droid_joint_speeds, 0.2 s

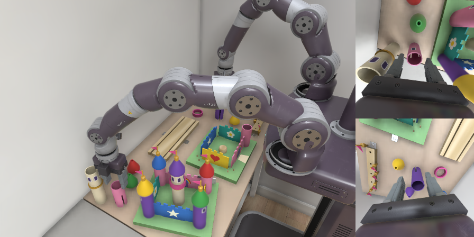R joints 8 28 27 100 2 25 52, 430 -240 156, 0 1 -100, 88 47 1, 55. L joints 22 60 16 54 0 51 79, 550 391 117, -1 0 -100, -98 -20 1, 55. Torso joints 743. Base. Camera 62 745 784, 44 -68 -59, -86 -52 -3

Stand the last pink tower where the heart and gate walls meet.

[0.24, 0.26, -0.07, -0.31, -0.07, 0.10, -0.81, 0.42, 0.00, 0.00, 0.00, 0.00, 0.00, 0.00, 0.00, 0.41, 0.000, 0.000, 0.000, 0.00]
